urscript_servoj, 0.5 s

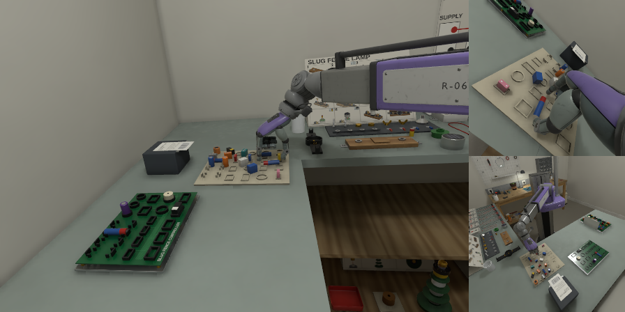R joints 41 84 128 34 -69 -70, 602 -349 35, -1 1 -100, 94 34 0, 35, tips 15 11 122, 15 84 123, 6 36 87, -9 31 78, -18 32 70. Torso joints 649. Base. Camera 380 432 376, 37 -85 -38, -93 -36 -10
servoj([0.7242, 1.4677, 0.128, 0.6019, -1.1982, -1.2138])
rq_move(160)
set_thumb([0.015, 0.011, 0.122])
set_index([0.015, 0.084, 0.123])
set_middle([0.006, 0.036, 0.087])
set_ring([-0.009, 0.031, 0.078])
set_little([-0.018, 0.032, 0.070])
set_torso([0.649])
set_base([0.000, 0.000, 0.0000])

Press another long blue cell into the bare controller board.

servoj([0.7236, 1.4497, 0.129, 0.6054, -1.1818, -1.2245])
rq_move(188)
set_thumb([0.015, 0.017, 0.122])
set_index([0.015, 0.073, 0.123])
